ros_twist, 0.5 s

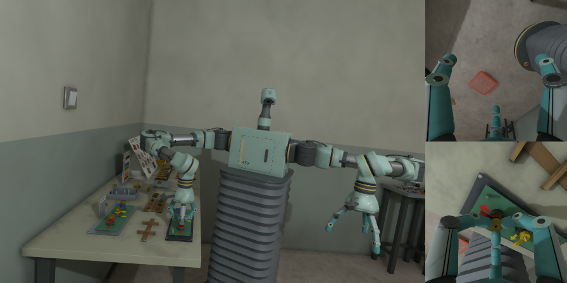R 404 -188 46, 0 0 -100, -83 -55 0, 19, tips 0 -18 131, 15 9 131, -15 8 132. L 301 423 150, 0 0 -100, 7 -100 0, 142, tips 0 82 147, 71 -41 147, -71 -41 147. Base. Camera 1195 286 488, -90 -43 -11, -44 89 11

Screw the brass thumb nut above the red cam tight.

right_twist: {linear: {x: -0.001, y: 0.002, z: 0.000}, angular: {x: 0.00, y: 0.00, z: -2.14}}
right_gripper: {position: 0.004}
right_thumb: {thumb_x: 0.000, thumb_y: 0.000, thumb_z: 0.000}
right_index: {index_x: 0.000, index_y: 0.000, index_z: 0.000}
right_middle: {middle_x: 0.000, middle_y: 0.000, middle_z: 0.000}
left_twist: {linear: {x: 0.000, y: 0.000, z: 0.000}, angular: {x: 0.00, y: 0.00, z: 0.00}}
left_gripper: {position: 0.142}
left_thumb: {thumb_x: 0.000, thumb_y: 0.000, thumb_z: 0.000}
left_index: {index_x: 0.000, index_y: 0.000, index_z: 0.000}
left_middle: {middle_x: 0.000, middle_y: 0.000, middle_z: 0.000}
cmd_vel: {linear: {x: 0.000, y: 0.000}, angular: {z: 0.000}}
